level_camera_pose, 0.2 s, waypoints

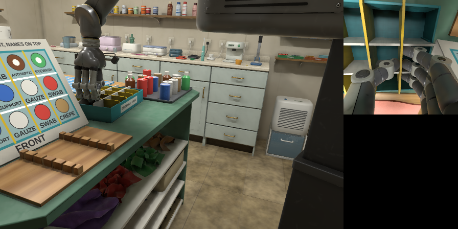R -280 242 862, 0 99 -10, -26 -10 -96, 1, tips 0 -13 175, 30 11 178, 0 11 178, -30 11 179. Base. Camera 1109, 2 33 95, 100 -5 0
R430561466500599490474490404001t500500500i500500500m500500500r500500500 B500500500

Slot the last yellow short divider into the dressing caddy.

R430561466501599489475490404006t500497500i500503500m500503500r500503500
